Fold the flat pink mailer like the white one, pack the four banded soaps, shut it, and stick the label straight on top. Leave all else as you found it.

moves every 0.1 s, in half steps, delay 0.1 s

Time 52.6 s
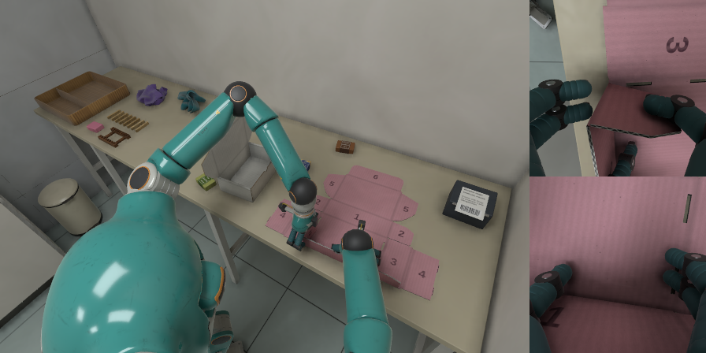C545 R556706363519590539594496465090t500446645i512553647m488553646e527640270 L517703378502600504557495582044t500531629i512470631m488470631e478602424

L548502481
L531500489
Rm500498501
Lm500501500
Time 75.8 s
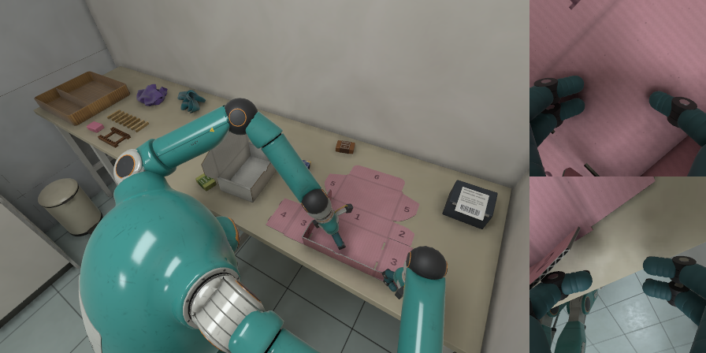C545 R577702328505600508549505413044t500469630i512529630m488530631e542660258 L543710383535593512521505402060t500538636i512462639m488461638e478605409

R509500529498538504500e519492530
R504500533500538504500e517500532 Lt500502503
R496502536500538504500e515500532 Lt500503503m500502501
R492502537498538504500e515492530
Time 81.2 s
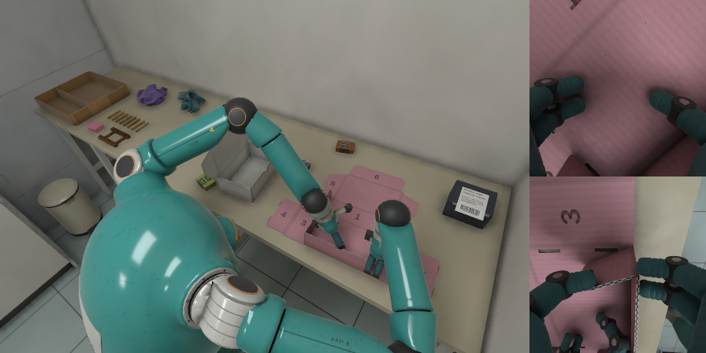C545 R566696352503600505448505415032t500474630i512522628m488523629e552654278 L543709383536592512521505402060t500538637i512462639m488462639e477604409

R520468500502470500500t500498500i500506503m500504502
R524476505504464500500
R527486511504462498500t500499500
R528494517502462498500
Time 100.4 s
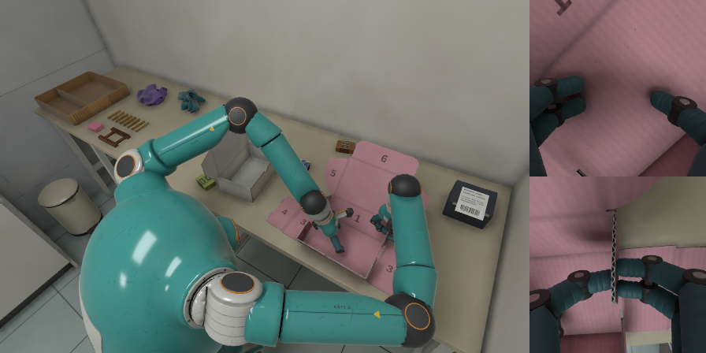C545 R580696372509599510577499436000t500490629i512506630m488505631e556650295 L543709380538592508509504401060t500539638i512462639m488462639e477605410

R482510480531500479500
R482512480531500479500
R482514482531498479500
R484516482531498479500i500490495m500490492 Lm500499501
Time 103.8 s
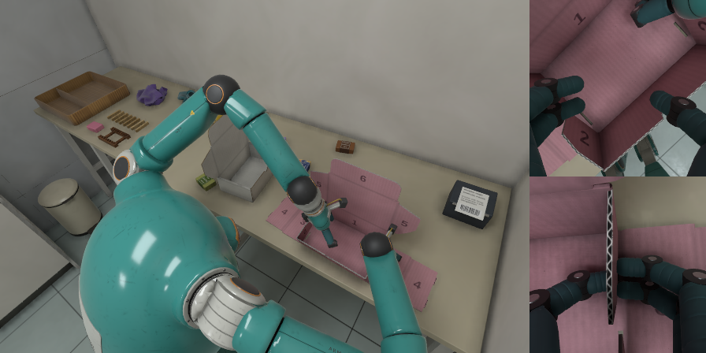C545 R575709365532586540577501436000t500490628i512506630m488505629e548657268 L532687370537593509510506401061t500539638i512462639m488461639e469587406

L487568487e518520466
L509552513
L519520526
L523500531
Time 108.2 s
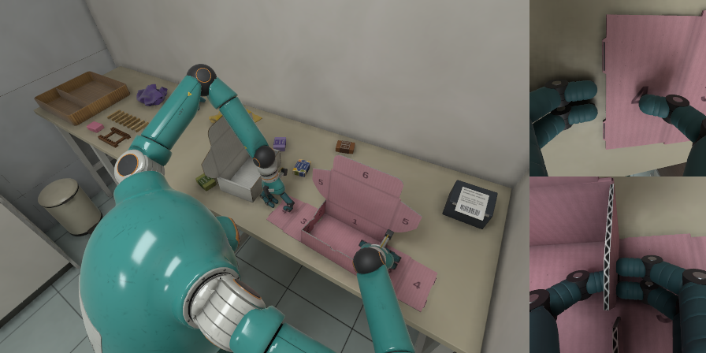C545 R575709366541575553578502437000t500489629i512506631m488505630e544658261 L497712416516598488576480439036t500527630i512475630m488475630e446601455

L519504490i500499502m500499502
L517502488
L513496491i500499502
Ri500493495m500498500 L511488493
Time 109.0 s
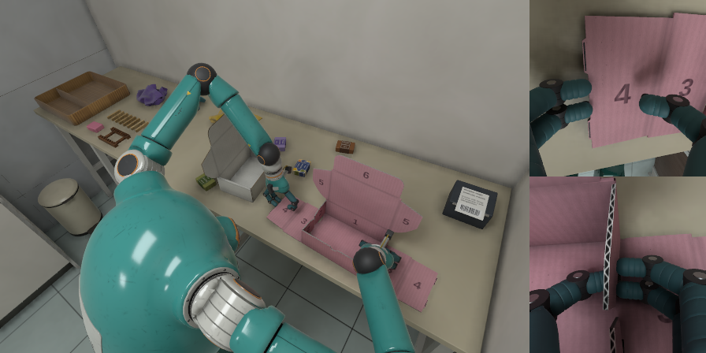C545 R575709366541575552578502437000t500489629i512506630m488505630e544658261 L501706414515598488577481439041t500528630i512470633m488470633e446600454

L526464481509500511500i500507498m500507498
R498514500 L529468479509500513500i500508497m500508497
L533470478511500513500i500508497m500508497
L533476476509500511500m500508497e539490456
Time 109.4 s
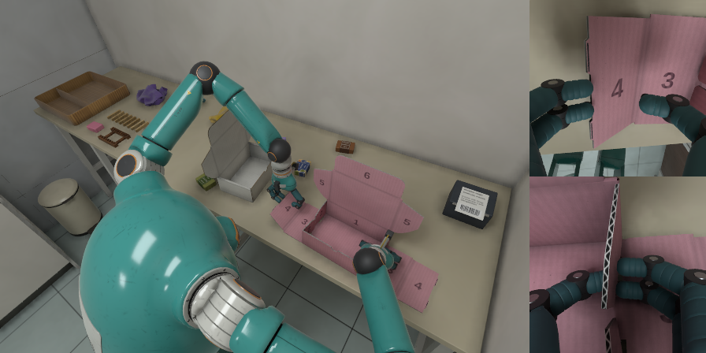C545 R575708366541574553577502437000t500489629i512507631m488505630e544659261 L505699411505600495578493438039t500527630i512472631m488472631e451597448

L524488483505500507500i500506498
Li500505499
Lm500504500
Li500502501m500502501
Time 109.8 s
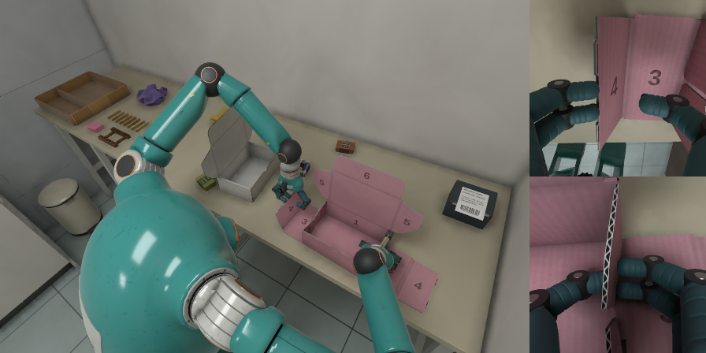C545 R575709366541574553577502437000t500489629i512507631m488505630e544659261 L508696408501600499579499438033t500527630i512477629m488477629e456595442

Li500501501
L502504502498500498500i500500501m500500502
L490506531491500489500i500500501
L479514562484500480500i500499501m500500501
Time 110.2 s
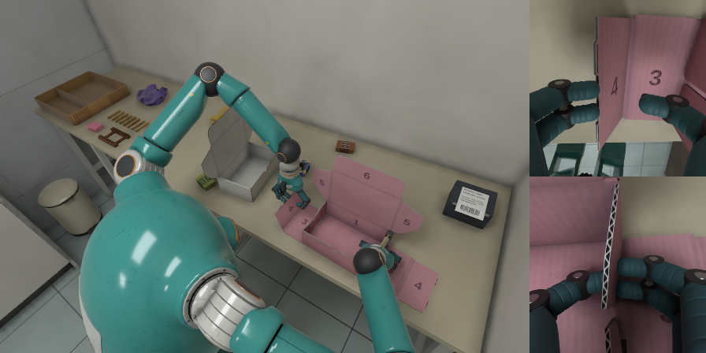C545 R575709366541574553577502437000t500489629i512507631m488505630e544659261 L507696409502600498578497438034t500527630i512477630m488476630e455595443

L463536564484500480500i500498501m500499501
L458556548488502485500i500497501m500498500
L478562520493502491500i500498500m500497500
L502556498498500496500
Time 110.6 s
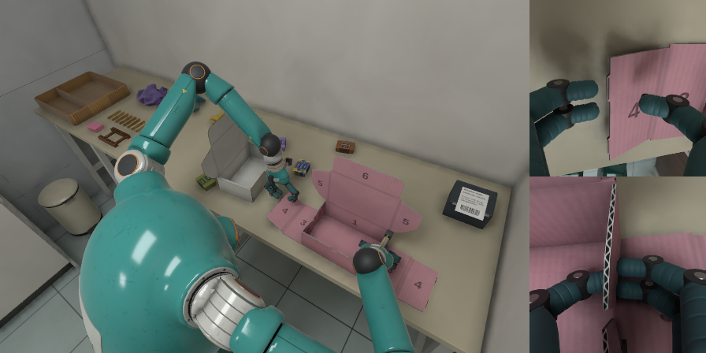C545 R575709366541575553578502437000t500489629i512506630m488505630e544659261 L501705421515598487577480439035t500527630i512475631m488476631e442600457

L524532485m500499500e536512484
L531506477
L526474481
L517450488
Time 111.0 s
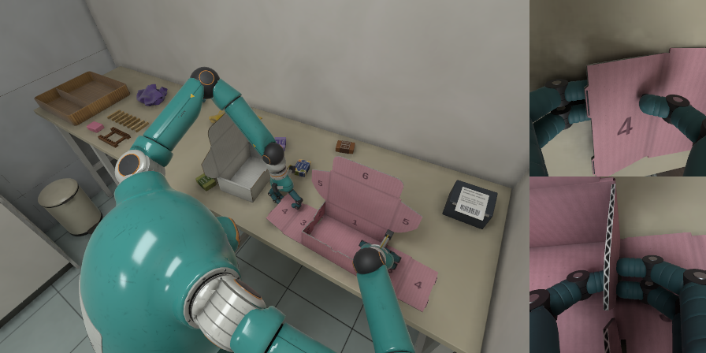C545 R575709366541575553578502437000t500489629i512506630m488505630e544659261 L505710417516598487577479439036t500527630i512474631m488474631e448604455

L517440488507498493500
L522442482515496488500
L529444477518494482500
L533448476519492476500
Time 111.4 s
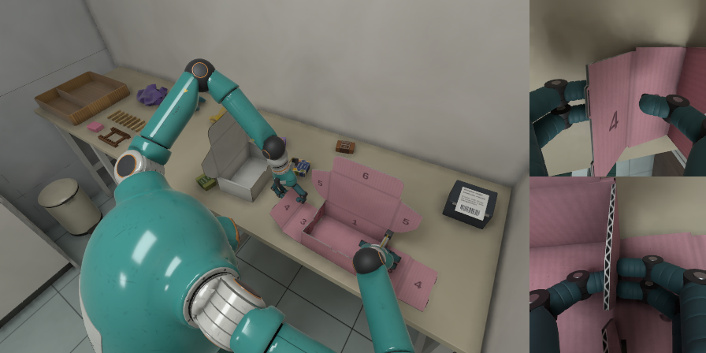C545 R575709366541574553578502437000t500489629i512506630m488505630e544659261 L509697414523597495576479439037t500527630i512474631m488474631e447595451

L535454474517492472500e511456453
L538458470516492470500e512476467
L542462468512490469500
L544466467507492471500
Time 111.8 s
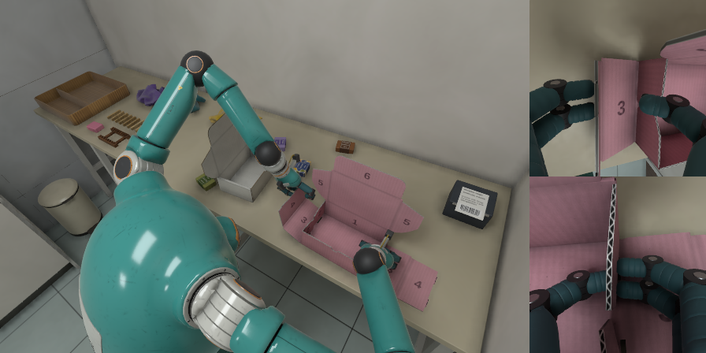C545 R575709366541574553578502437000t500489629i512506630m488505630e544658261 L517687408543590508574469441037t500527630i512473631m488473631e449586441

L548470467499494472500
L548476465493496475500
Rt500503500m500497499 L550484465486498478500m500502499e518522502
L550490463484500478500e519528506
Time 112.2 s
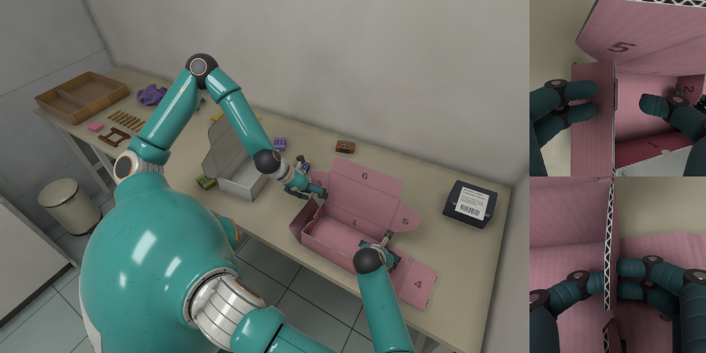C545 R575709366541575553578502437000t500489629i512506630m488505630e544659261 L528681400560580509569454445037t500527630i512474631m488473631e452587438

L550498463484500478500e523538511
L546508467484500480500
L522524486488500485500
L491536507493500491500m500500501
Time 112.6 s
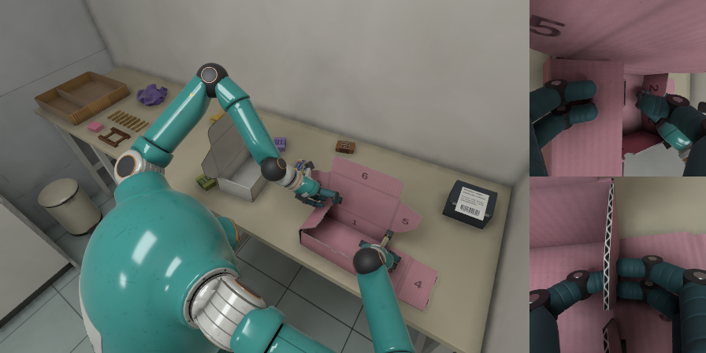C545 R575709366541575553578502437000t500489630i512506630m488505630e544659261 L538681393571571500561438451036t500528630i512474631m488475630e457595440

L471540523504500502500
L465538528513498513500m500498502e498492498
L471540523522498521500m500496502e516476468
L480542516528496523500m500495503e532478449
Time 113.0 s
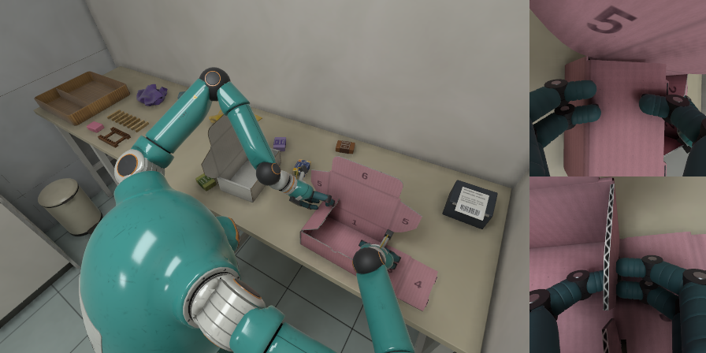C545 R575709366541575553578502437000t500489630i512506630m488505630e544659261 L532688397568573503564443449035t500527630i512474631m488477629e457600444

L493544507530494521500e548490431
L504542500532492520500m500499500
L506538497534492518500t500499500
L509530495537492514500t500499501m500501499
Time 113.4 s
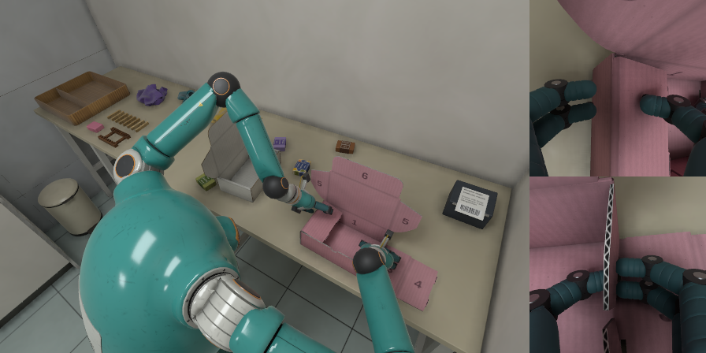C545 R575709366541574553578502437000t500489630i512506630m488505630e544659261 L530697399557579523573465442037t500528629i512474631m488473631e466597430

L506524497537494514500
L504520496536496516500t500498501
L504516498534496516500
L504516498533498514500e526524432
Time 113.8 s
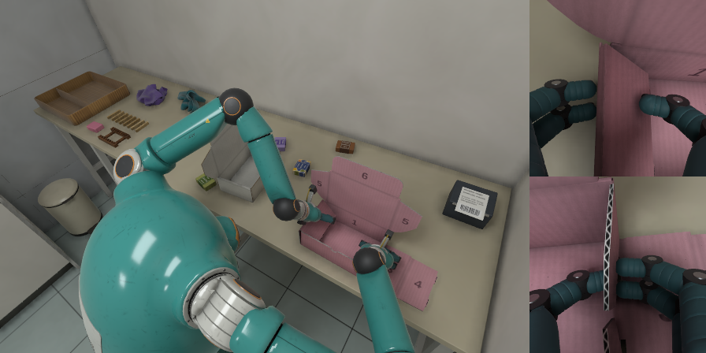C545 R575709366541575553578502437000t500489630i512506630m488505630e544659261 L531701398548575546578488438036t500527630i512474631m488474631e475600413

L504510500521498508500e516514451
hold
hold
hold
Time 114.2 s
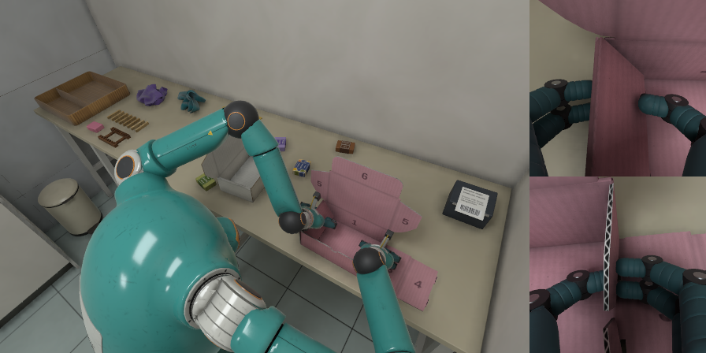C545 R575709366541575552578502437000t500489630i512506630m488505630e544659261 L532703398544571555579500438036t500527630i512474631m488474631e478603403

hold
L498500504497510490500t500500499
L495498506493518477500t500498498i500502499m500502499
L495498506491522473500t500495498i500504499m500504499
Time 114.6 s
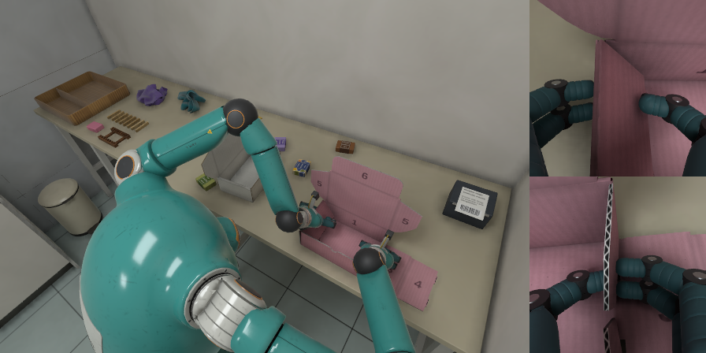C545 R575709366541575553578502437000t500489630i512506630m488505630e544659261 L532703398550569552575494434037t500528630i512474630m488474631e477602404

L496500504491522475500t500493498i500505499m500505499
L494500503491522475500t500495498i500503499m500503499
L493500505491522475500t500501500i500499501m500498501
L493500505491520475500
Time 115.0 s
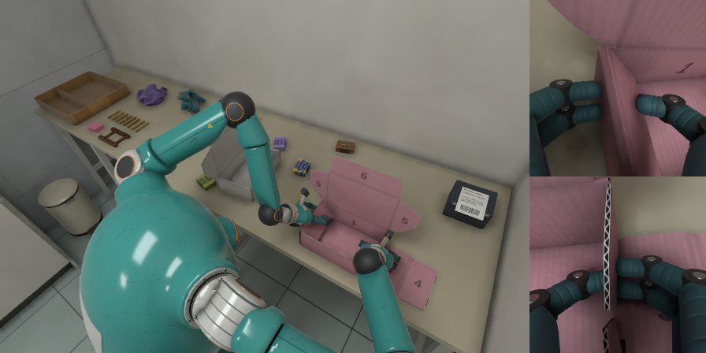C545 R575709366541575553578502437000t500489630i512505630m488505630e544659261 L531702399571560537561476424029t500524629i512478629m488478629e476601411

L494502503491520475500
L496508502494514481500t500499500e501524526
L500514500497508492500i500499500e505522507
L500518498e506518501
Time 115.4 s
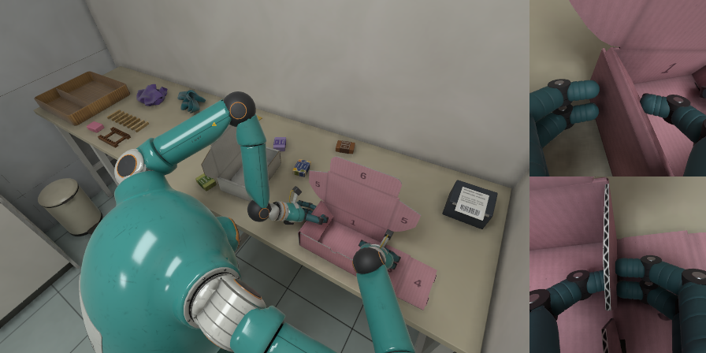C545 R575709366541575553578502437000t500489630i512505630m488505630e544659261 L531702399583550525547462420035t500528630i512476631m488475631e475606419

R500514498t500504498i500495497m500497498 L500522500t500497499e506520501
L504518498e506516497
L506522497t500497499e509520495
L506526497t500497500e511524493
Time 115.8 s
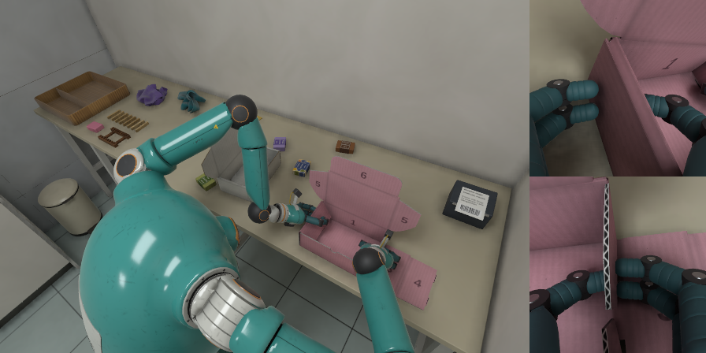C545 R575709366541574553578502437000t500489629i512505630m488505630e544659261 L531704398583550524546461420034t500527629i512476631m488475631e476608419

L508528497m500501500
L506528499504500498500t500497500
Lm500503500
Li500502500m500504500
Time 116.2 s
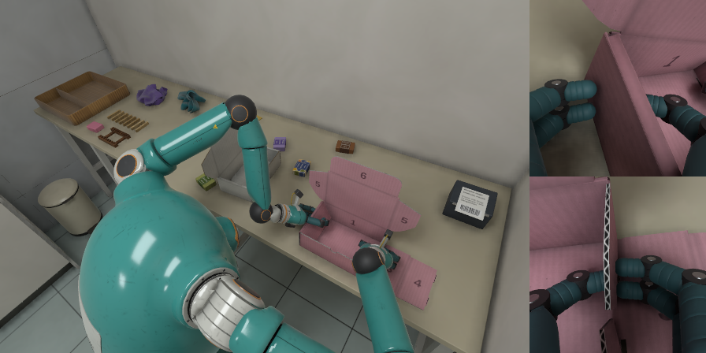C545 R575709366541574553578502437000t500489629i512505630m488505630e544659261 L532705398582552523547461421035t500525630i512474631m488473631e476609419

Lm500505500
L504518500
L502502504i500503500
L497486506m500506499
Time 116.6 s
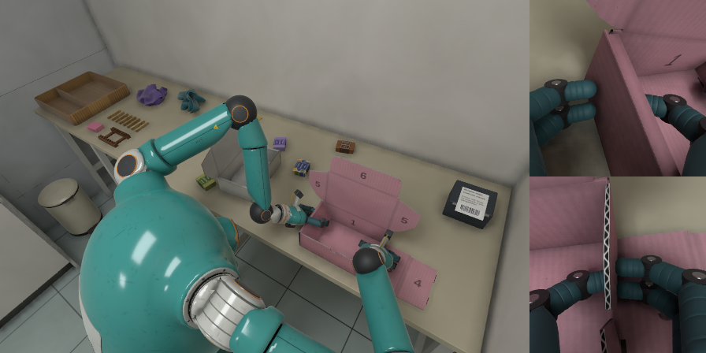C545 R575709366541574553578502437000t500489629i512505630m488505630e544659261 L531706398582553523547461421035t500525630i512474631m488473631e476609419

L497484506m500506498
hold
Li500499500
L502500500
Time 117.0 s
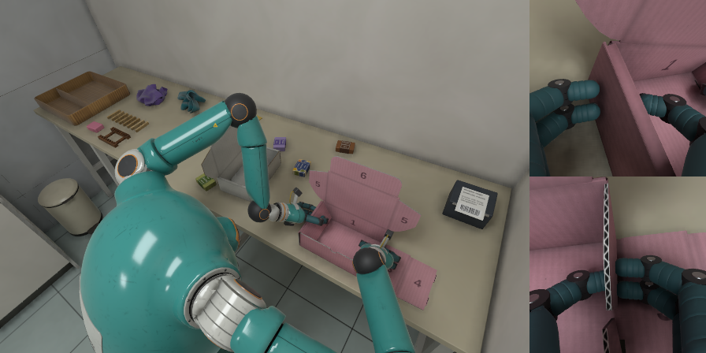C545 R575709366541574553578502437000t500489629i512505630m488505630e544659261 L531703399583551524546462420031t500525630i512476631m488477630e476607420

hold
hold
Lt500499498m500502499
hold
Lm500501500
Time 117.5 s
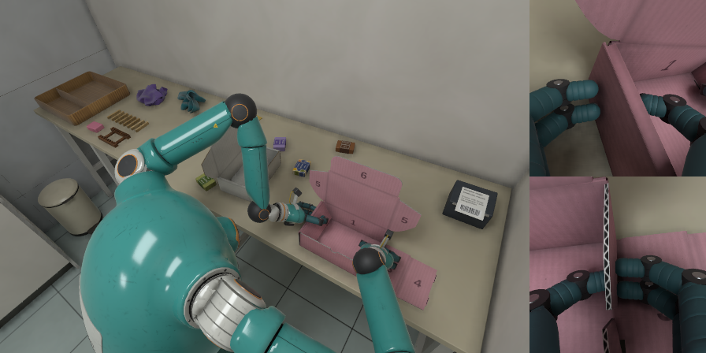C545 R575709366541574553578502437000t500489629i512505630m488505630e544659261 L531703399583550524546462420032t500525630i512475631m488477630e476608419

hold
Lt500499499
hold
Lm500501500
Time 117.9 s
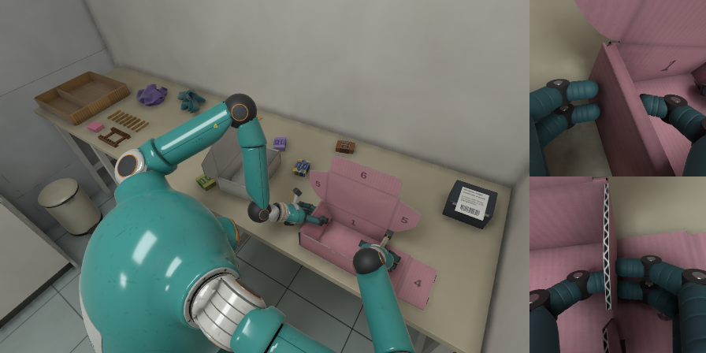C545 R575709366541574553578502437000t500489629i512505630m488505630e544659261 L531703399583550524546462420033t500526629i512475631m488477630e476608419

Lm500500499
Lm500499500
hold
hold
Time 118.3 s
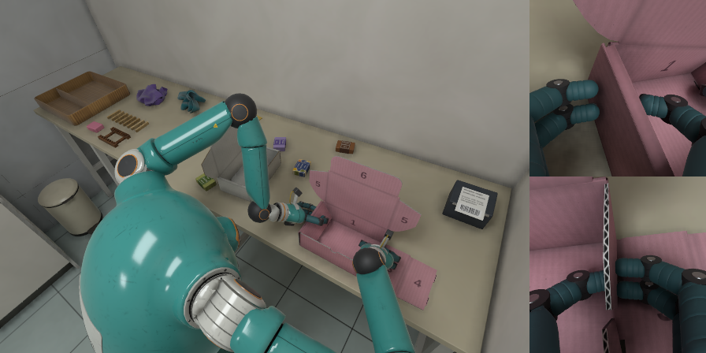C545 R575709366541574553578502437000t500489629i512505630m488505630e544659261 L531703399583550524546462420033t500526629i512475631m488476630e476608419

hold
L500504500
hold
hold
Lt500499500
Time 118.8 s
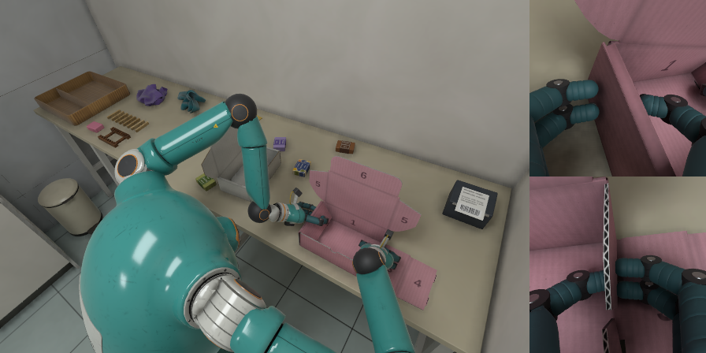C545 R575709366541574553578502437000t500489629i512505630m488505630e544659261 L531703399583550524546462420033t500526629i512475631m488476630e476608419

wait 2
L502500500t500499500i500501499
L502498500t500498500m500501500
L500496500t500495498i500504498m500504499
Lt500491496i500507497m500507497
Ri500496498 Lt500493497i500505499m500506498
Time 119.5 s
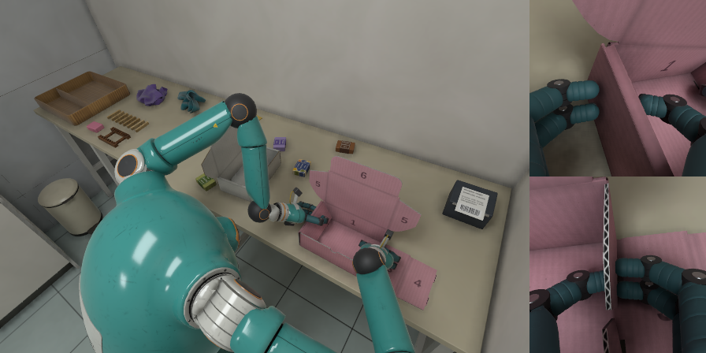C545 R575709366541574553578502437000t500489629i512505630m488505630e544659261 L531703399583550524546462420031t500525629i512477630m488476630e476607420

Lt500495498
hold
Lt500495499i500505499m500506499
hold
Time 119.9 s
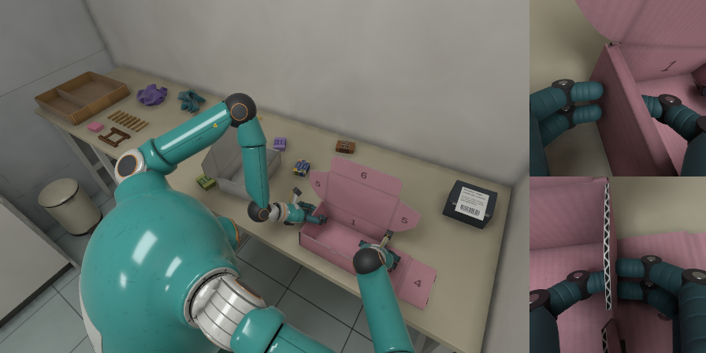C545 R575709366541574553578502437000t500489629i512505630m488505630e544659261 L531703399583550524546462420025t500521628i512480629m488478629e476607420

hold
Lt500498499i500503499m500504499
Lt500500501i500502500m500503499
Lt500499500m500504499
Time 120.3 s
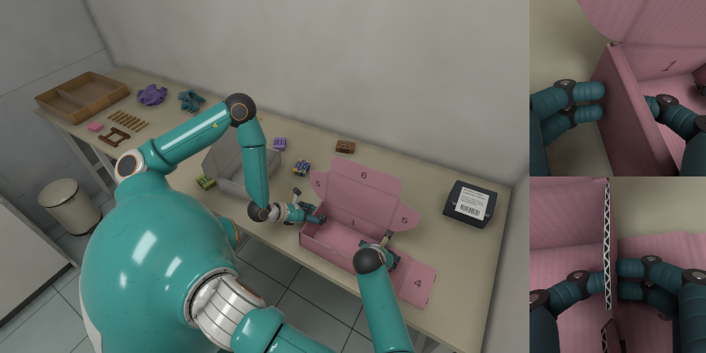C545 R575709366541574553578502437000t500489629i512505630m488505630e544659261 L531703399583550524546462420022t500519628i512481629m488479630e476607420

L504500498t500495498i500506498m500508497
Lt500490494i500510495m500512495
Lt500489494i500511495
Lt500490495i500510496m500513495
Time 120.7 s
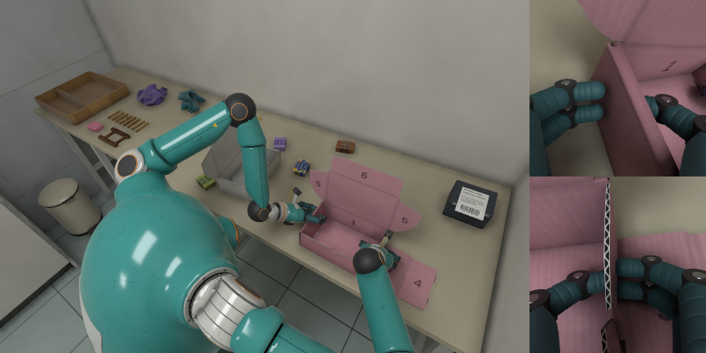C545 R575709366541574553578502437000t500489629i512505630m488505630e544659261 L531703399583550524546462420018t500517628i512482629m488481630e476607420

Lt500493497
Lt500493497i500509497m500512495
Lt500492497m500513495
Lt500491496i500510497
Li500510496
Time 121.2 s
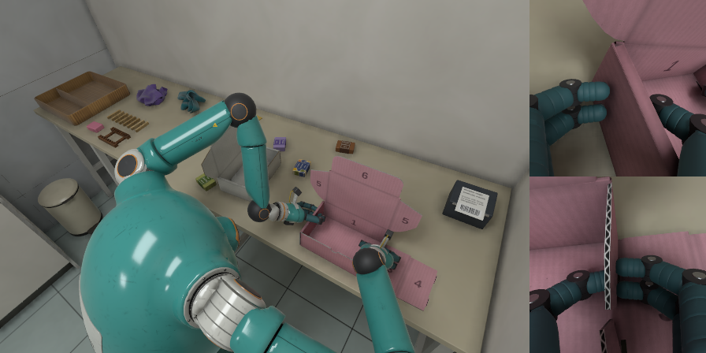C545 R575709366541574553578502437000t500489629i512505630m488505630e544659261 L531703399583550525547463420013t500514628i512485629m488483630e476607419

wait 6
L505504494t500494497i500508497m500510496
L505512494t500496498i500506497m500509496e504508496
L504516496t500497499i500505498m500508497e507514495
L505522494t500498499m500507497
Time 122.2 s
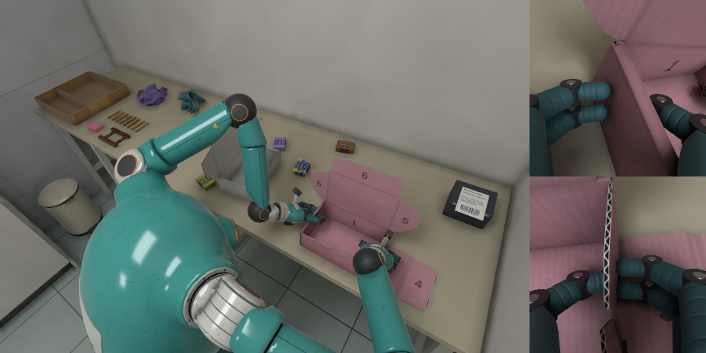C545 R575708366541574553578502437000t500489629i512506630m488505630e544659261 L531703399583550525547463420013t500514628i512485629m488483630e476608419

L503526494t500497498i500503500m500505499
L503530494
L503536494
L505540494i500502501m500504500
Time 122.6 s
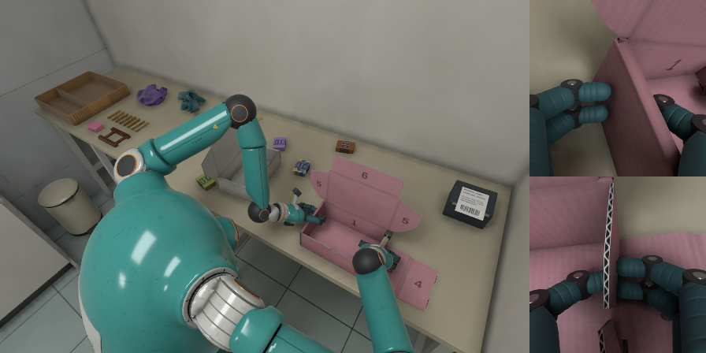C545 R575708366541574553578502437000t500489629i512506630m488505630e544659261 L531704399583550525547462420013t500515628i512486628m488484629e476608420

L505540494t500496499
Lt500496499
hold
L502536498
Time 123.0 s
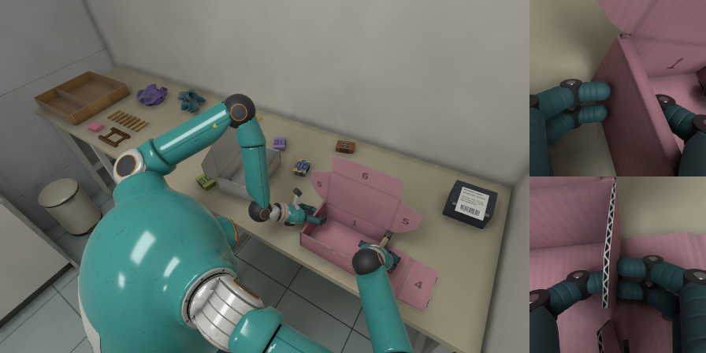C545 R575708366541574553578502437000t500489630i512506630m488505630e544659261 L531705399582552523548460422015t500516628i512485629m488483629e476609421

L502534498t500497499i500502500m500504500
L502520498t500499500i500501500m500501500
L502504498510502497500t500501500i500499500m500499500e508506481
L502498500512496503500t500502500i500498500m500498500
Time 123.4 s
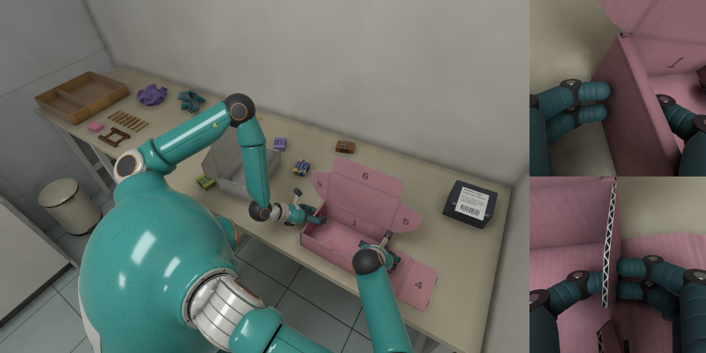C545 R575709366541574553578502437000t500489630i512506630m488505630e544659261 L531705398582553522548460422015t500516629i512485629m488483630e475608421

L502494500513488510500t500502500
L500494498510484517500m500500499
L500494498507482523500t500502500i500499500m500501500
L500498498505480525500i500498501m500500501
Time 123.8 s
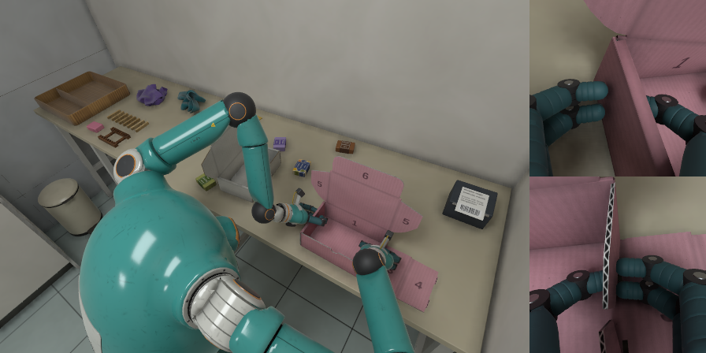C545 R575709366541574553578502437000t500489629i512506630m488505630e544658261 L531704398575559531556469423019t500518629i512483629m488481630e476604416

L500498498505480527500t500502501e503480460
L500498498505482527500t500501501
L500498496503482527500
L500498498503480527500
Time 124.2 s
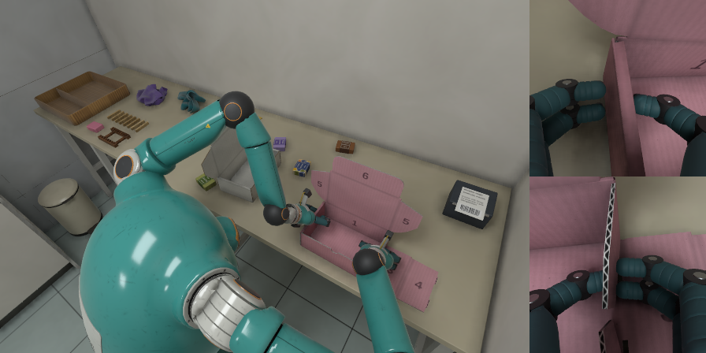C545 R575709366541574553578502437000t500489629i512506630m488505630e544658261 L530703398557570544571485431021t500520629i512482630m488481631e476600408

L500502498503482525500
L500502500502488516500
Rt500505498i500494497m500498500
hold
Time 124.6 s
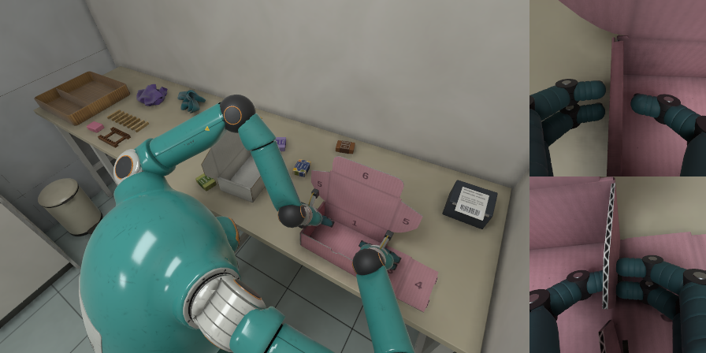C545 R575709366541574553578502437000t500489629i512506630m488505630e544658261 L529703398539576551580500440022t500520629i512482630m488481631e476600405

hold
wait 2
R502508502t500502499i500497499m500499500 Lt500494500i500505500m500505500
R502504502t500499500i500499500m500499500
R502498502t500498500i500502500m500501500 Lm500505500
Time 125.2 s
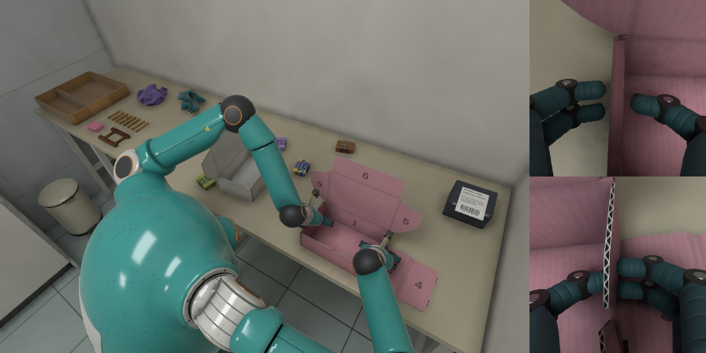C545 R575708366541574553577502437000t500489630i512506630m488505630e544658261 L529703398538577552580500440020t500519629i512482630m488482631e476600405

R502494502t500497500i500503500m500503500 Lt500497500i500505500m500505500
R500496500t500497500i500505500m500505500 Lt500497500i500505500m500505500
Rt500493500i500509500m500511500 Lt500497500i500505500m500505500
Rt500486500i500515500m500518500 Lt500501500i500499500m500503500
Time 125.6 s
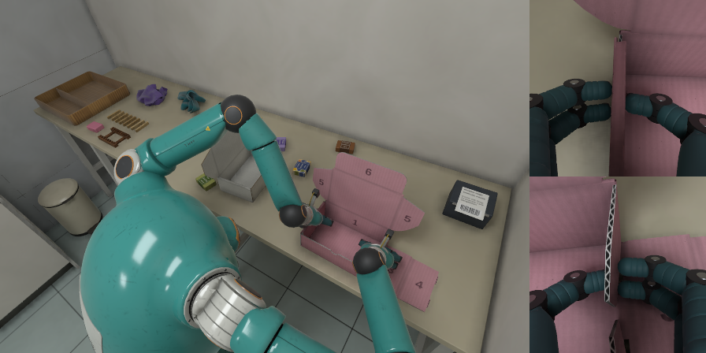C545 R575707366541574553578502437004t500487630i512508631m488507630e544658261 L529703398538577552580500440009t500514630i512487630m488487631e476600405

R500498500t500488501i500515500 Lt500496497i500503498m500504498
R498474496 Lt500491493i500507495m500507495
R495448491i500505500 L500504500t500487491i500511494m500510493
R494426485m500502500 L500510500
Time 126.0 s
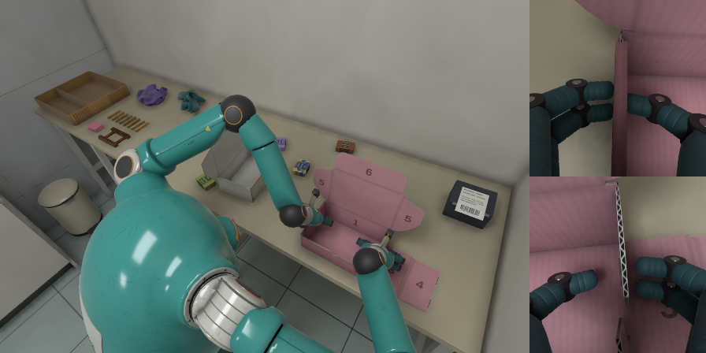C545 R575705365542573554578502437034t500473630i512524631m488524630e544656260 L529703398538577552580500440005t500512629i512490630m488490630e476600405

R497418477498500502500t500500499 L498516500t500488493i500510495m500510494e507508491
R508430469491498511500 L498516498
R518452464484494520500 L498516498
R526472467481494526500
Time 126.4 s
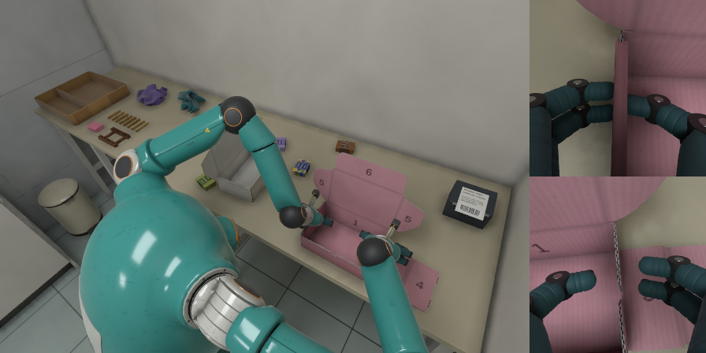C545 R574689360539576552578503437036t500472630i512526631m488526631e543642256 L529703398539576552580500440004t500512628i512490629m488490629e477600404

R530490467479494528500
R532500467477494530500
R532502469477494530500
R534504470479494528500
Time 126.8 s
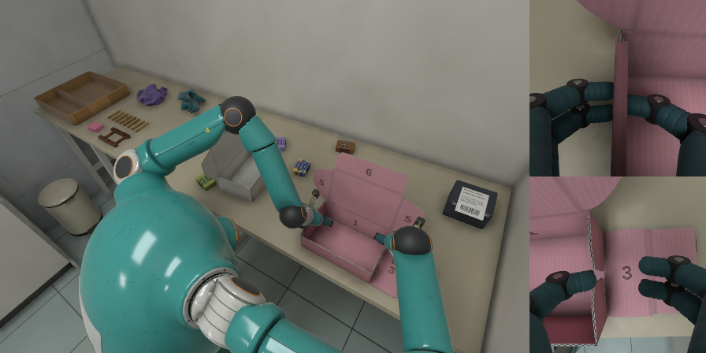C545 R580685352520589541579510440036t500472630i512526631m488526631e545636258 L529703398539576552580500440004t500512628i512490629m488490629e477600404

R540512466477494528500
R548524465475494527500
R556536468475494525500
R560550469477494522500
